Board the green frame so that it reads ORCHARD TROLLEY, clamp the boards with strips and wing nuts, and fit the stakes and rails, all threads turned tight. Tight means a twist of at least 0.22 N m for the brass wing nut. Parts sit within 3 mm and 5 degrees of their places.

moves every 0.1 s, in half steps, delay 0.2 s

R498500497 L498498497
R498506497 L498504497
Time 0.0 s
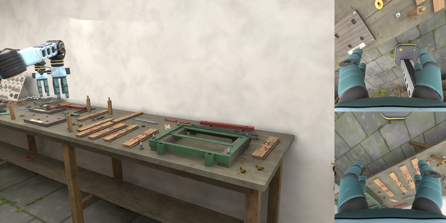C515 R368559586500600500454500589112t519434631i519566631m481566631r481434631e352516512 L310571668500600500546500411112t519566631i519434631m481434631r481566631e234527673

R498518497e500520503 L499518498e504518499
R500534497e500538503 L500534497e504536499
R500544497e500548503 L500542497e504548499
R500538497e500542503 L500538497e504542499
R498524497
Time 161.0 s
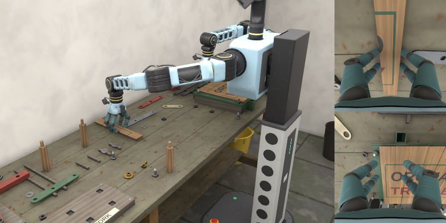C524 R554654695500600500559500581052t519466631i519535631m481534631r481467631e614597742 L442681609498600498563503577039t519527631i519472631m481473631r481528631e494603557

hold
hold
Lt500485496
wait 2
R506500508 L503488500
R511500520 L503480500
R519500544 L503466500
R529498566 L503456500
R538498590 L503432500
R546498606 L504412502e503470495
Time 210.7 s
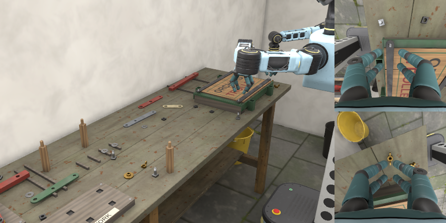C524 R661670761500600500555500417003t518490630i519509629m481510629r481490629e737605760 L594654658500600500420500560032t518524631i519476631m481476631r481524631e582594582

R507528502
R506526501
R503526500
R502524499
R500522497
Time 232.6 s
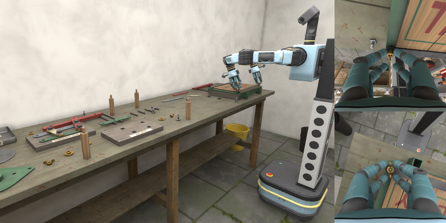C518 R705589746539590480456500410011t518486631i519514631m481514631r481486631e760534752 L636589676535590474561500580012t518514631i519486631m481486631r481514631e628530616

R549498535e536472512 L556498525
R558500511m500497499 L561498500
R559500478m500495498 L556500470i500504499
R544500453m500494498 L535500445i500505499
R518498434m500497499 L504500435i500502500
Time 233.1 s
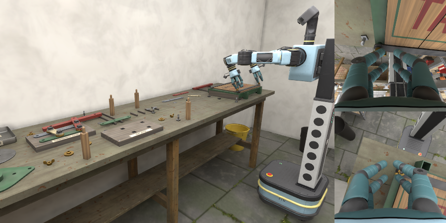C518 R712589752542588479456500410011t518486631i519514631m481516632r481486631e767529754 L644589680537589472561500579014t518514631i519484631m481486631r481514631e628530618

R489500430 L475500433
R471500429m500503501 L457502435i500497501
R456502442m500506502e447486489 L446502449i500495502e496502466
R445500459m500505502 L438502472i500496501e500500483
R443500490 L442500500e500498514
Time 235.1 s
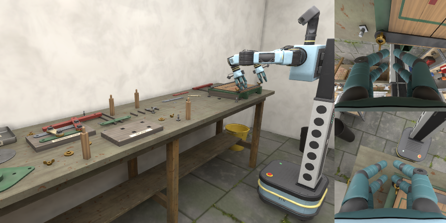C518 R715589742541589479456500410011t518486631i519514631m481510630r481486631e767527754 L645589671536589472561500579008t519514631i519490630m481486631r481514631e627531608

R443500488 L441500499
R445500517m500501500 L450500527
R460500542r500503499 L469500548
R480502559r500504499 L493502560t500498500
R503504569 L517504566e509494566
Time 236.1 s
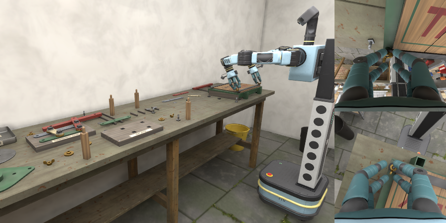C518 R707590751542588479456499410011t518486631i519514631m481515631r481488631e761528753 L639590680537588471561500579012t518513631i519485631m481486631r481514631e629531620

R545500458m500496499 L537500449i500503499
R522500439 L509498437
R497498431 L482500431i500499500
R477500429m500504502 L463500432
R460500437m500506502 L449502443i500495502
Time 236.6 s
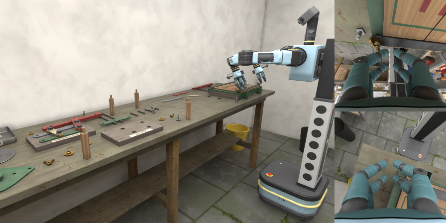C518 R716590746541589479456500410011t518486631i519514631m481509629r481486631e769527754 L647590674536589472561500579008t518514631i519490629m481486631r481514631e627531611

R445500454 L438502466i500496502
R443500482 L440500496i500498501
R444500513 L448500526
R459500538m500499500 L467500546t501498499
R479502557r500503499 L490502560t501498499
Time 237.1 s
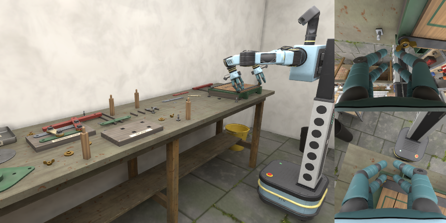C518 R707590736542588479456500410011t518486631i519514631m481514631r481483632e758528752 L636590666537588472561499579014t518516632i519486631m481486631r481514631e627531607

R502504568 L516504565
R525504573e514492505 L537502565
R543500562 L555498552t501503501
R559498545m500501500r500496501 L567496533t500503501
R563498515 L565498504
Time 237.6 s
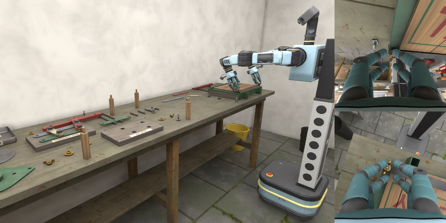C518 R704591748542588479456499410011t518486631i519514631m481513631r481489630e758528752 L636591678537588472561500580010t519512630i519486631m481486631r481514631e628532619

R560498486 L557500474e494492480
R547498459m500497499 L540500452i500504499e492496456
R525498441m500498499 L514498436e490498444
R499498431 L487498432e491496442
R481502427m500503501 L465502432i500497501
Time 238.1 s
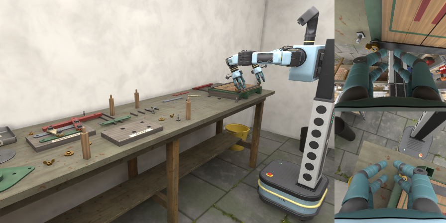C518 R716590749541589479456500410011t518486631i519514631m481512630r481486631e769526755 L647590677536589472561500579009t519514631i519489630m481486631r481514631e627531614

R461500436m500505503 L450502445i500494502
R446500452m500505502 L439500462i500495501
R451492470m500502501 L447492480
R470476485 L466476493i500499500
R487470493r500504499 L484470496t500497499
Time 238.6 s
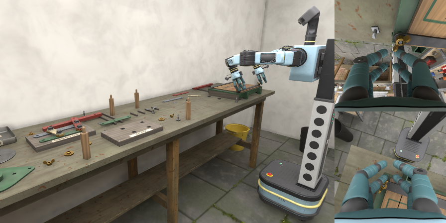C518 R710590736542588479456500410011t518486631i519514631m481514631r481484631e761528753 L639590666537589472561499580014t519516631i519486631m481486631r481514631e627531605

R494476497r500505499 L494476497t500497499
R499488499
Rr500501500
Rr500499500
Rr500499500 L503498500
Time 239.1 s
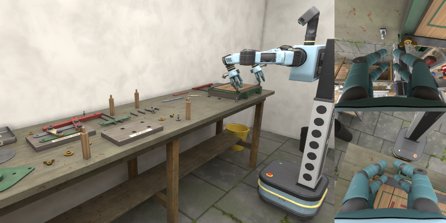C518 R706586735542588479456500410011t518486631i519514631m481514631r481487631e759526752 L635587665537589472561500580012t518514631i519485631m481486631r481514631e626529605

hold
hold
R501498501500492503500t500499500i500502500m500501500r500499500 L503492503
R501498501499480507500 L504484507499496501500t500502500m500499500r500501500
R500498503496460513500i500501500 L507482513499482507500
R499500504492440520500 L509484517499462513500
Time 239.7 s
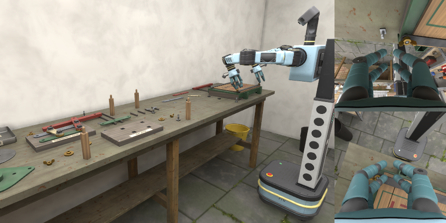C518 R707586735541589481460499409013t518486631i519515631m481515631r481486631e760526752 L635585665537589472560500580012t518514631i519485631m481486631r481514631e626529605

R497500506490414529500 L512488522498434523500m500499500
R496500507488396536500 L513490524497410533500
R495498509488384539500e538492509 L515492528495392537500
R496500510488382541500 L518494531495384540500
R496500510488388539500 L519498535495382540500
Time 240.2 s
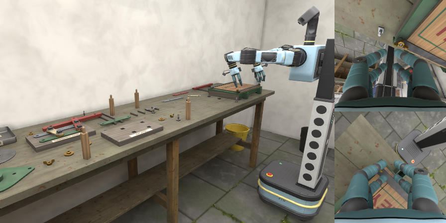C518 R705587737529596496520490403014t518485631i519515631m481515631r481485631e764525754 L637583670531594487516509598014t518515631i519485631m481485631r481515631e627527601

R497500509488398536500 L518500533495384540500
R497500509491414530500 L516502529495392537500
R499500507492430523500 L514502526497404533500e501480520
R499498504495450517500 L512508522498428526500e501486528
R500498503498466511500 L511512521500452517500e501490528
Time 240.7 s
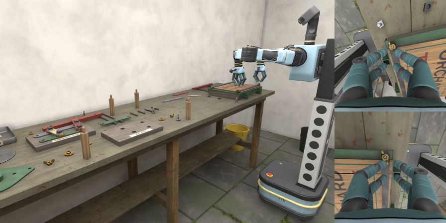C518 R704587739504600501583497444014t518485631i519515631m481515631r481485631e776526755 L640584678506600500433504574014t518515631i519485631m481485631r481515631e627523602

L508516515500474508500
R500500500 L505516510
L503512503
hold
hold
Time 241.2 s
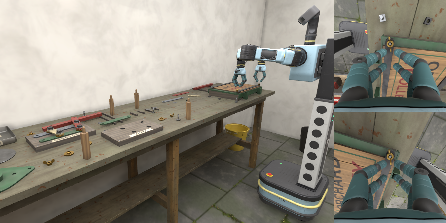C518 R703587740500600500589500453014t518485631i519515631m481515631r481485631e778527755 L641586681500600500422500563014t518515631i519485631m481485631r481515631e627522606

hold
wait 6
R507502507500496500500t500501500i500499500m500499500r500501500 L497500492499494501500t500499500i500503499m500503499r500497499
R510504515500492500500 L488504483499490501500t500496498i500508497m500508497r500492497
R516508526499488501500 L481508474499484501500t500499500i500502499m500502499r500497499
R519512529499486501500 L478512468500482500500t500497499i500506498m500505498r500494498
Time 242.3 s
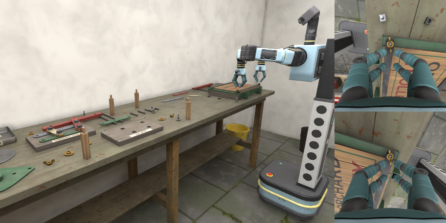C518 R704587741500600500589500455012t518486631i519514631m481515631r481486631e779527755 L640587680500600500421500561010t518514630i519488630m481487630r481512630e627523605

R516518524 L484518474500486500500t500495499i500507498m500507498r500493498
R509522514 L491522483t500501501i500499501m500499501r500501501
R503522506 L496522493i500494502m500494502r500506502
R501520501t500505500i500495500m500494500r500505500 L499520499t500499501i500499502m500500502r500500502
R501512499 Li500501502m500501502
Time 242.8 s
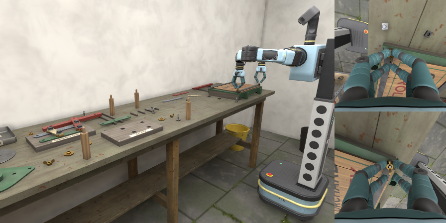C518 R706590745499600500592500460012t518486631i519514631m481514631r481486631e782529755 L637590676500600500416500554003t518512630i519492629m481491629r481508629e627524601

Rt500505500i500495500m500494500 L501506499t500496500i500503501m500503501
Rt500506500i500495500m500494500r500505500 Lt500496500i500499500r500496500
Rt500501500i500495500m500497500r500505500 Lt500496501m500499500r500501500
Rt500502499i500499500m500498499r500501500 Lt500499500i500502499m500501499r500499499
Rt500510495i500487494m500485493r500512494 L503500497t500494496i500514494m500514493r500487494
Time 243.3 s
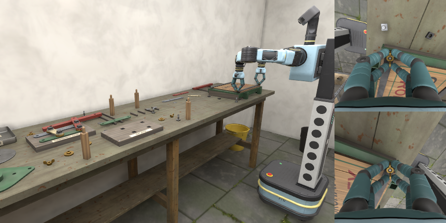C518 R706592745499600500592500461001t518491632i519508632m481509632r481492632e782529755 L637593676500600500416500554002t518508631i519490631m481490632r481508631e627525601

Rt500518490i500476485m500474484r500523485 Lt500486492i500526487m500526486r500476487
R501500499500506500500t500523487i500469479m500468478r500531479 L501498499500506500500t500480488i500531480m500532480r500469480
R501498499500542500500t500521487r500529480 L501498499500544500500t500481489
R501498499500582500500t500521488i500471480e496496502 L501498499500584500500i500529481m500529481
R501498499500608500500 L501498499500610500500
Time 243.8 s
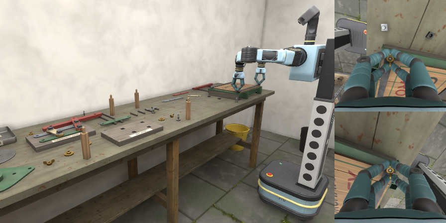C518 R706593745500600500589500455000t518493631i519507631m481507631r481493630e782529755 L637593676500600500419500559000t518507630i519493630m481493630r481507630e627525601

R501498499500614500500 L501498499500616500500
R501498499500608500500 L501498499501610501500
R501498499500598500500 L501498499501600501500
R501498499500588500500 L501498499501590501500
R501498499500578500500 L501498499500580500500e500494500
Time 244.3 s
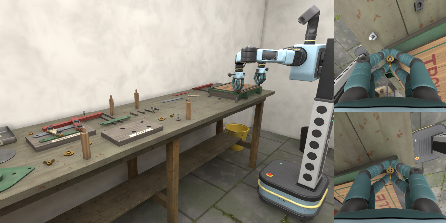C518 R706593745499600500533500406000t518493630i519506631m481507631r481493630e782529755 L637593676500600500484500599000t518507630i519493630m481493630r481507630e627526600

R501498499500568500500e496496502 L501498499500570500500
R501498499500556500500 L501498499500558500500
R501498499500538500500 L501498499500538500500
Lt500483490i500531480m500528482r500469479
Rr500527482
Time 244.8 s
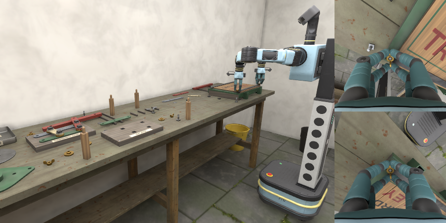C518 R706593745499600500488500401000t518492631i519506630m481508631r481494630e782529755 L637593676500600500531500595000t518506629i519492631m481494630r481508631e627525601

L501498499501504501500
hold
hold
hold
R501498499500534500500 L501498499500540500500
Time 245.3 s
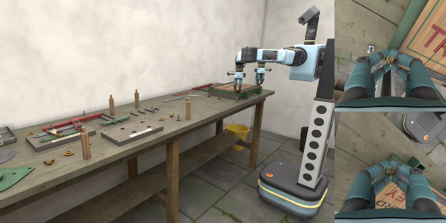C518 R706593745499600500485500401000t518492631i519506630m481508631r481495630e782529755 L637593676500600500534500594000t519506629i519492631m481495630r481508631e627525600

R501498499500562500500 L501498499500574500500i500531479m500526483r500468478
R501498499500572500500 L501498499500584500500
R501498499500558500500i500473481m500467477r500525483 L501498499500568500500
R501498499500536500500 L501498499501540501500
Ri500475483r500523485 Lt500486492i500533478m500524484r500466477
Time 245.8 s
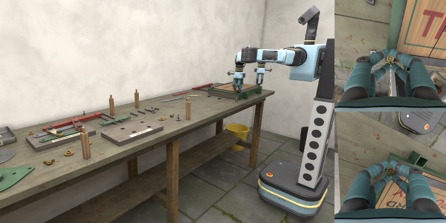C518 R706593745499600500455500411000t518491631i519504630m481510632r481496629e782529755 L637593676500600500567500575000t519504629i519490631m481496630r481510631e627525600

hold
L501498499500506500500
Lt500488493m500522485r500464476
hold
hold
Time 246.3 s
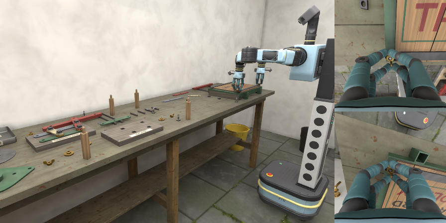C518 R706593745499600500449500414000t518490631i519504630m481510632r481496629e782530755 L637593676500600501572500569000t519503628i519489631m481497629r481511632e627526600

Rt500512495i500487493m500480491r500512494 Lt500494497i500519491m500512494r500480490
Rt500499500i500499500m500501500r500501500 Lt499500500i500499500m500501500r500501500
Rt500498500i500502500m500502500r500498500 Lt500502500i500498500m500498500r500502500
Rt500497500i500504500m500504500r500496500 Lt500504500i500496500m500496500r500504500
Rt500496499i500508500m500504499r500492500 Lt500507501i500496500m500492500r500504500
Rt501496500i500508501r500492501 Lt500508502i500497499m500491501r500503499
Rt501498500m500501499 Li500500499r500500499
